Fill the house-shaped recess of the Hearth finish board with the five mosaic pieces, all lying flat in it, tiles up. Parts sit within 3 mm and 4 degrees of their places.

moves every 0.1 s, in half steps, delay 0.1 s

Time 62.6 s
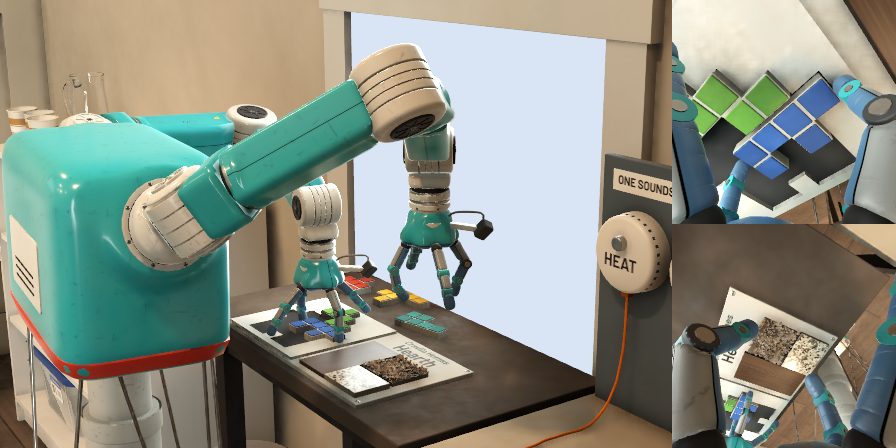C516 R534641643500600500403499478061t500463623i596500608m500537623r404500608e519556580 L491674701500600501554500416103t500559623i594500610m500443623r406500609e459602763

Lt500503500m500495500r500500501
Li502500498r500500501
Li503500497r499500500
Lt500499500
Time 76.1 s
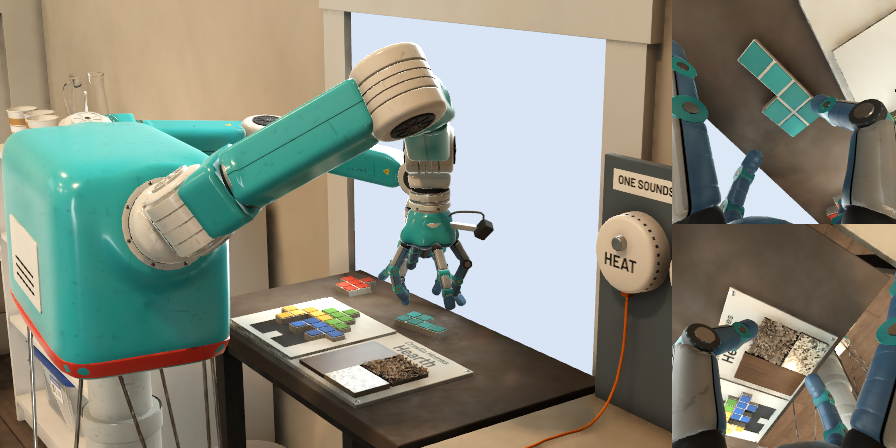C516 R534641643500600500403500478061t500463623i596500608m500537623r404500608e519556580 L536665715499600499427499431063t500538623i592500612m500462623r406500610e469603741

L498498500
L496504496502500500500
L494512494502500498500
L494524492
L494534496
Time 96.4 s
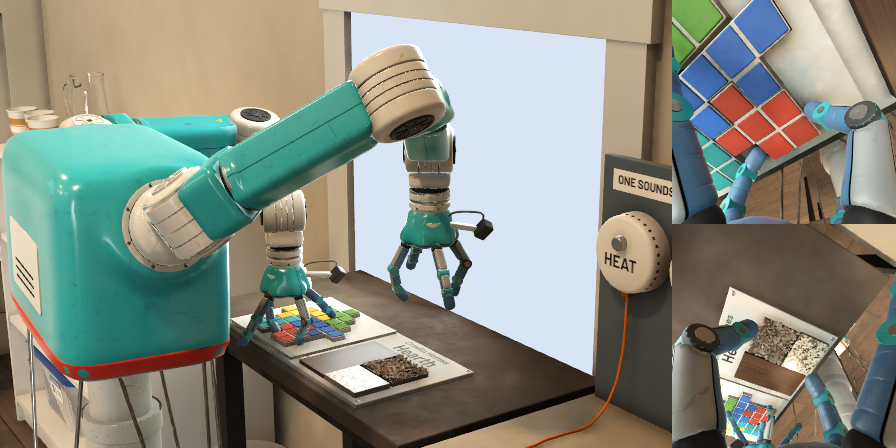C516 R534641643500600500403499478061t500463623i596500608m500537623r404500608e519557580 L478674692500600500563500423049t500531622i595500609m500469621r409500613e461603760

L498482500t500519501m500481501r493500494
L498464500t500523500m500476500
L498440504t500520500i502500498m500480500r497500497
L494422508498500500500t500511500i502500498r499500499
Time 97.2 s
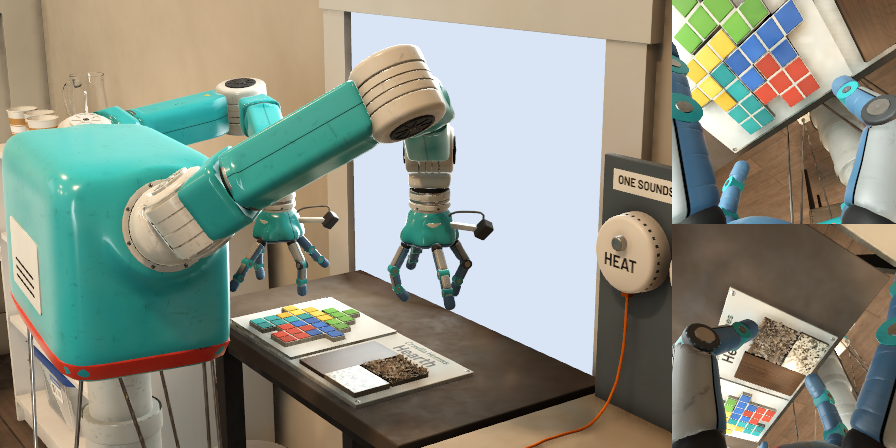C516 R534641643500600500403499478061t500463623i596500608m500537623r404500608e519557580 L474650699501600500563499422103t500558623i595500610m500442623r404500609e456590767

L466424564
L466436564
L470454554
L476468542
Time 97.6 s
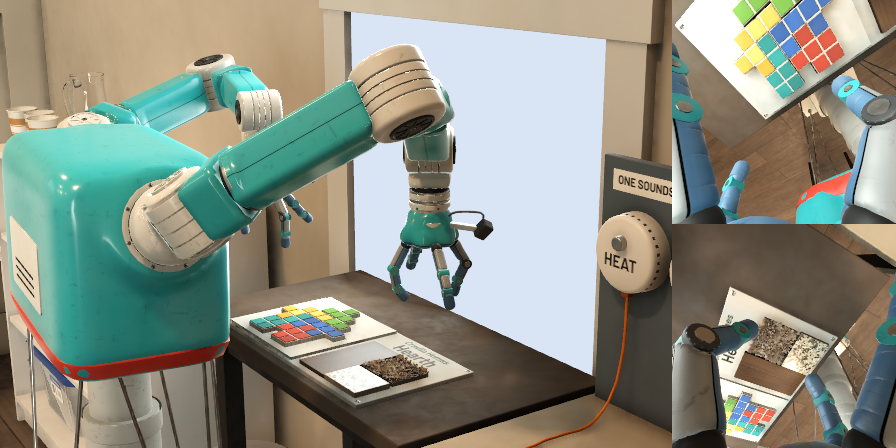C516 R534641643500600500403499478061t500463623i596500608m500537623r404500608e519557580 L467635713501600500563499422103t500558623i595500610m500442623r404500609e443580779

L486482524
hold
hold
hold
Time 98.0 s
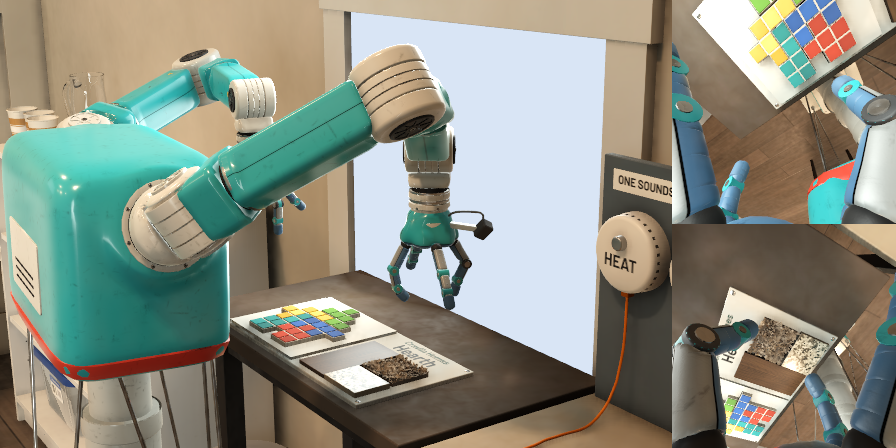C516 R534641643500600500403499478061t500463623i596500608m500537623r404500608e519557580 L465632717500600500563500422103t500558623i595500610m500442623r404500609e436578784

L498498500500498500500
Le498494500
hold
hold
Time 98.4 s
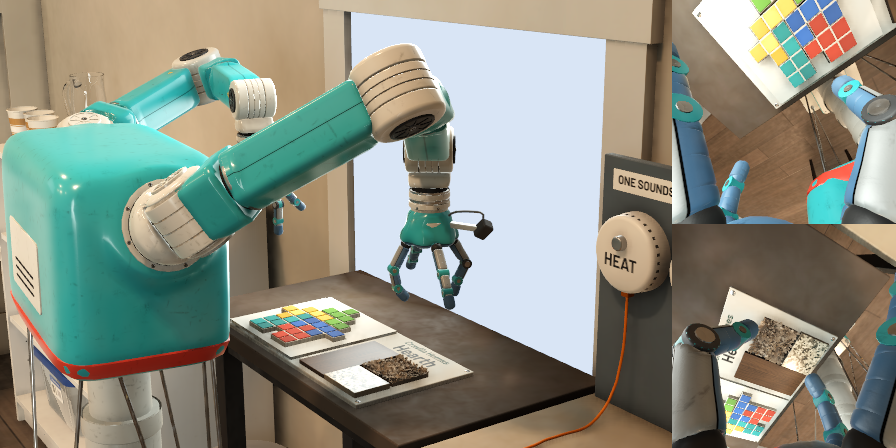C516 R534641643500600500403500478061t500463623i596500608m500537623r404500608e519556580 L465632717500600500564500423103t500558623i595500610m500442623r404500609e436578784

hold
hold
hold
hold
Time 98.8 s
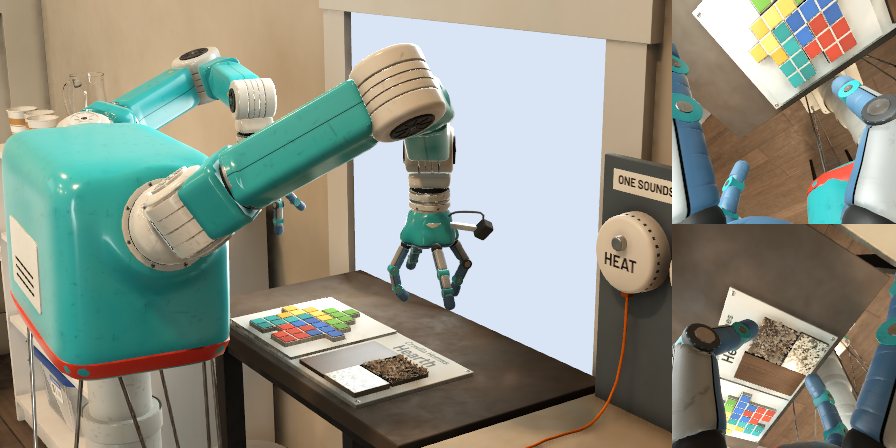C516 R534641643500600500403499478061t500463623i596500608m500537623r404500608e519556580 L465632717500600500564500423103t500558623i595500610m500442623r404500609e436577784

hold
hold
hold
hold
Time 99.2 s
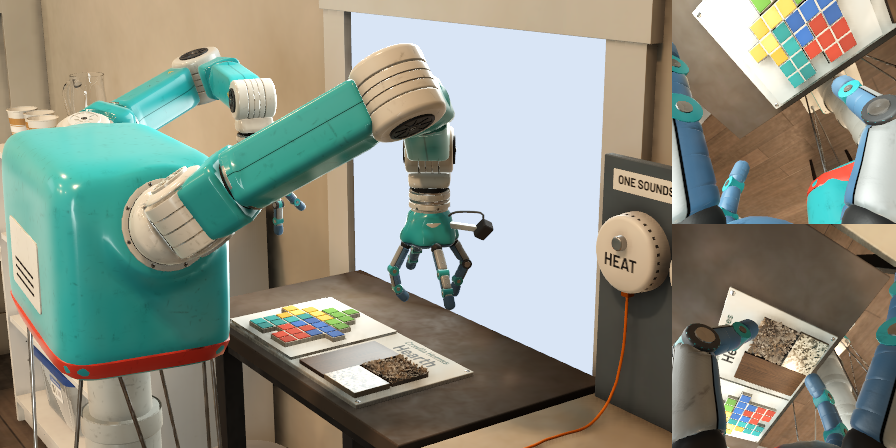C516 R534641643500600500403499478061t500463623i596500608m500537623r404500608e519556580 L465632717500600500564500423103t500558623i595500610m500442623r404500609e436577784

done
